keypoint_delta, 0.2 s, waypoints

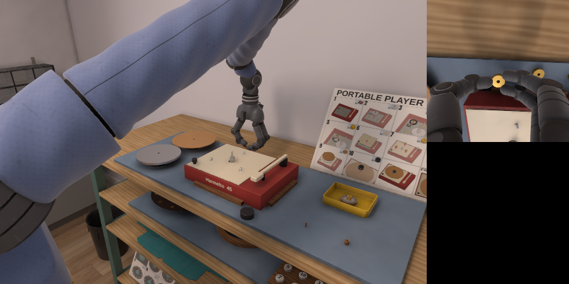R 123 460 1039, -1 100 0, 74 1 -67, 15, tips 0 -21 158, 15 17 161, -15 16 160. Base. Camera 506, -1 39 92, 100 3 0

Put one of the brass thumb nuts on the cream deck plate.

R484459483512499492489499509t500503499i500496498m500497499 B500500500
